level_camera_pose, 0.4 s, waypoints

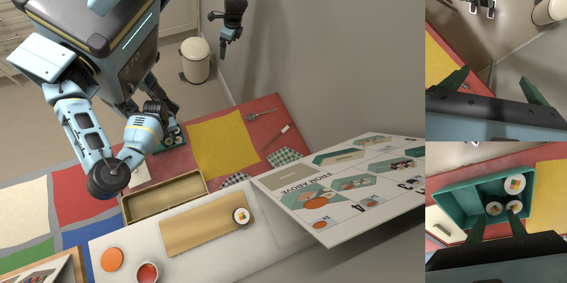R -166 900 316, 9 97 -23, 93 0 37, 48. L 99 732 701, 0 100 -1, 45 1 89, 110. Base. Camera 964, 4 94 33, 100 -4 0
R459725329509597477593500537048 L525683425500600499545501589110 B500500500

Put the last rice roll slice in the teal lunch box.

R460717328509597477593500536051
